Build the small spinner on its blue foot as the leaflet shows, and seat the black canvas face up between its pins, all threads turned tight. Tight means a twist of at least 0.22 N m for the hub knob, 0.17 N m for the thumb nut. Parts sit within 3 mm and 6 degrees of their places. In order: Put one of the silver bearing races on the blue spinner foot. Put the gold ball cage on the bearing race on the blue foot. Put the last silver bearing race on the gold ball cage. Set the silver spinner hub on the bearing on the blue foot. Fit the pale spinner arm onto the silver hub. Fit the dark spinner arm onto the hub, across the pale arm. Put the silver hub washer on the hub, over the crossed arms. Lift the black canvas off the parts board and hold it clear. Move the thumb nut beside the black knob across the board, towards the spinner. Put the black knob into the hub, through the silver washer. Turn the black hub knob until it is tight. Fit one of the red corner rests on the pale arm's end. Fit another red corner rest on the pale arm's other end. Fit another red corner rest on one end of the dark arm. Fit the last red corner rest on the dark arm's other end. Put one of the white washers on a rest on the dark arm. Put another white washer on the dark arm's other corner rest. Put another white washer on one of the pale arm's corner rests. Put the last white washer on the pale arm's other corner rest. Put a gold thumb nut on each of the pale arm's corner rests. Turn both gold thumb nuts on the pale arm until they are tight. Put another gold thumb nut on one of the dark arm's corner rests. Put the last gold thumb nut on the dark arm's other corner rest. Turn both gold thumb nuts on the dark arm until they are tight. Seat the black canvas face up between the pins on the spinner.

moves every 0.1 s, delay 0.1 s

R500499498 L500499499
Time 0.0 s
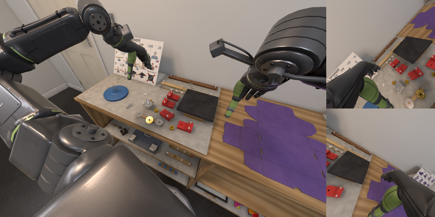C547 R558562313500600500565500576096t515488623i521606624m504606625r487607622l472604602e601523245 L474559360500600501436501423096t515512623i521394624m504394625r487393622l472396602e394533307 E540547

E490499
R500499499 L501498498 E465497
L501498498 E433494
E403492
E386490
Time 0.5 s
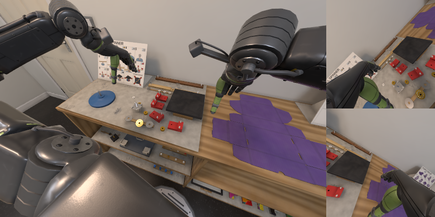C546 R543563322500600499551500586096t515488623i521606624m504606625r487607622l472604602e596523262 L451560354500600501450500413096t515512623i521394624m504394625r487393622l472396602e383534287 E530546

E387490
E407492
E440495
hold
hold
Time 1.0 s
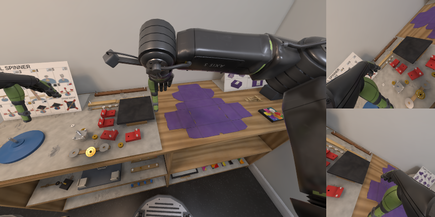C544 R493564331500600500503500600096t515488623i521606624m504606625r487607622l472604602e569524305 L398560315500600500498500400096t515512623i521394624m504394625r487393622l472396602e369534224 E501544

hold
hold
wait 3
L502500500
L503503501500501499500e498506502
L504507503500502497500e496512504
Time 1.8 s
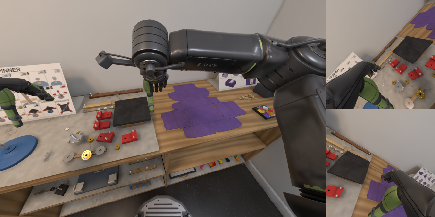C543 R490564330500600500500500600096t515488623i521606624m504606625r487607622l472604602e567524306 L396561313500600500500500400096t515512623i521394624m504394625r487393622l472396602e369535221 E500544

L507510506501503495500e495518507
L511514509501504495500e495520512
L517517512500506495500e494524518
L524517515500508494500e495524525
L530517518500510495500e496523529
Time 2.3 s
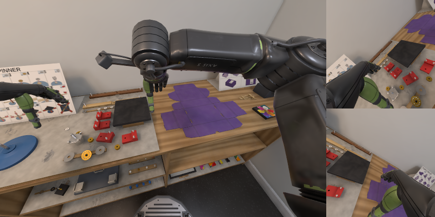C543 R490564330500600500500500600096t515488623i521606624m504606625r487607622l472604602e567524306 L402569318509600501492501400096t515512623i521394624m504394625r487393622l472396602e367545227 E500544

L536516519501512496500
Re498500500 L540513519501513498500e501516537
L543510517501513501500e503511539
Re499499500 L545506516501514503500e507503541
Re499501500 L543505512501514504500e508498537
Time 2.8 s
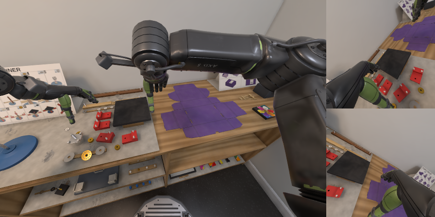C543 R490564330501600500500500600096t515488623i521606624m504606625r487607622l472604602e567524306 L423577328513599498469503405096t515512623i521394624m504394625r487393622l472396602e367555246 E500544

Re500501500 L537502509502512505500e509494532
Re499499500 L531502506502510506500e509492527
L525500505502508506500e508492522
L519499503502507505500e507490516
L512500502501504503500
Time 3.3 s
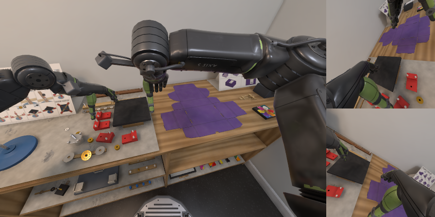C543 R490564330500600500500500600096t515488623i521606624m504606625r487607622l472604602e567524306 L439578333502600499450501413096t515512623i521394624m504394625r487393622l472396602e371552263 E500544

L507499500500502501500
hold
hold
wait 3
L502498498
hold
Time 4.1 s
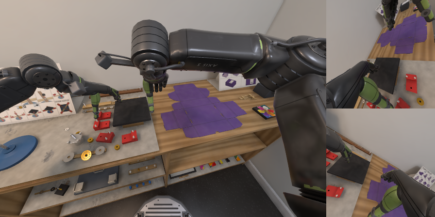C543 R490564330500600500500500600096t515488623i521606624m504606625r487607622l472604602e567524306 L441578334500600499448500415096t515512623i521394624m504394625r487393622l472396602e373550266 E500544

hold
L501498499
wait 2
R501500498499500501500
R500501496497501503500
R499503494495503505500e503502500
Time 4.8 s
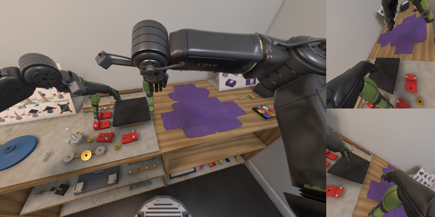C543 R490564330500600499500501600096t515488623i521606624m504606625r487607622l472604602e567524306 L441578333501600499448500415096t515512623i521394624m504394625r487393622l472396602e373550266 E500544

R498505492492504507500e505502500
R497506490490505510500e507503500
R495506488487506512500e508506501
R494507486484508513500e509507501
R493505484482510515500e510506500
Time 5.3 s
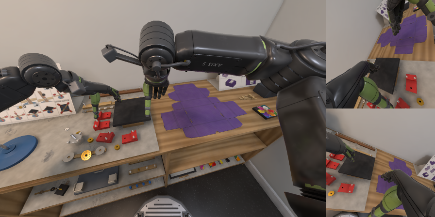C543 R487567325484597483507518598096t515488623i521606624m504606625r487607622l472604602e570526306 L441578333501600500448500415096t515512623i521394624m504394625r487393622l472396602e373550266 E500544

R492502482480512517500e512508500
R491499480477514518500e513509500
R491495481474516519500e514510499
R490491481470519520500e515509498
R490486483467521520500e516511498
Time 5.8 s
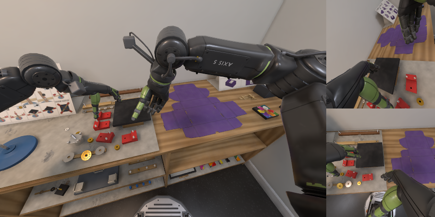C543 R481567315448573456517559579096t515488623i521606624m504606625r487607622l472604602e577530306 L441578333501600499448500415096t515512623i521394624m504394625r487393622l472396602e373550266 E500544

R490479486464523519500e517512498
R492474491461525519500e517513497
R494469497457526519500e518514496
R497466504454526518500e519515495
R501463513451527517500e519514494
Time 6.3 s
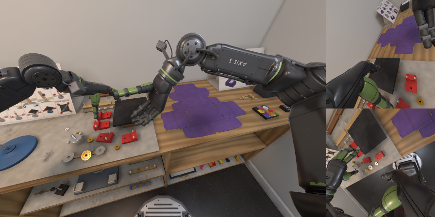C543 R473553309410513459509599513096t515488623i521606624m504606625r487607622l472604602e586536304 L441578333501600499448500415096t515512623i521394624m504394625r487393622l472396602e372550266 E500544

R507463522448528517500e520513492
R513464530445527517500e521515491
R519468537443525516500e519515491
R525473544441524517500e519516490
R531481549439523518500e520515488
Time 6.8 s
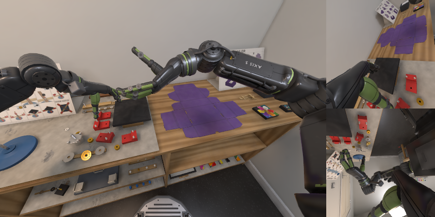C543 R477533325407471523464561430096t515488623i521606624m504606625r487607622l472604602e597543299 L441578333501600499448500415096t515512623i521394624m504394625r487393622l472396602e372550266 E500544

R537488553439522519500e518514488
R542496555440522520500e519513486
R548504556441523522500e517510486
R553512555444524522500
R557521551448526520500
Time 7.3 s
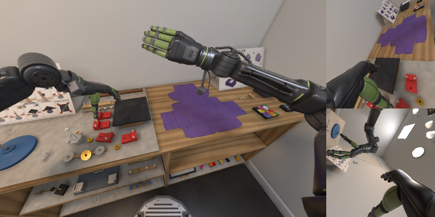C543 R499529357437505577430454446096t515488623i521606624m504606625r487607622l472604602e607549292 L441578333501600499448500415096t515512623i521394624m504394625r487393622l472396602e372550266 E500544

R558526544454527517500
R556530534461526512500
R551531523467525507500e509501490
R548530514471523503500e507502492
R545530506473520501500e507500492
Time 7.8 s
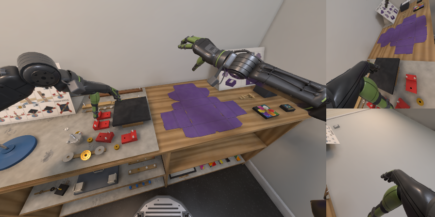C543 R531546379467558575445424534096t515488623i521606624m504606625r487607622l472604602e614550285 L441577333500600499448500415096t515512623i521394624m504394625r487393622l472396602e372549266 E500544

R542529500475519500500e506497492
R538528494477517498500e505496493
R534526489478515497500e505498493
R531521485479513498500e505498493
R527521482480511498500
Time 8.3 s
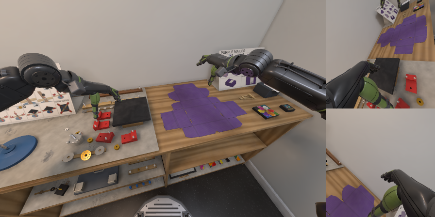C543 R553564378489587547465452580096t515488623i521606624m504606625r487607622l472604602e618549280 L441578333500600500448500415096t515512623i521394624m504394625r487393622l472396602e372550266 E500544

R524518481482509497500
R521515480484508497500
R518512480485507498500
R514510481486505499500
R512508484488504499500
